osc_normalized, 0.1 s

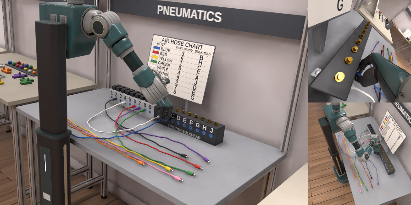R 367 -308 52, -1 5 -100, -24 -97 -5, 8, tips 15 31 124, 24 54 126, 7 55 125, -10 43 56, -22 42 51. Base. Camera -1106 -1118 714, 81 48 -32, 53 -85 6

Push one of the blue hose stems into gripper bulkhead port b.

[0.005, -0.001, 0.006, 0.000, 0.000, 0.000, 1.00, 0.000, 0.000, 0.000, 0.000, 0.000, 0.000, 0.000, 0.000, 0.000, 0.000, 0.000, 0.000, 0.000, 0.000, 0.000, 0.000, 0.000, 0.000]
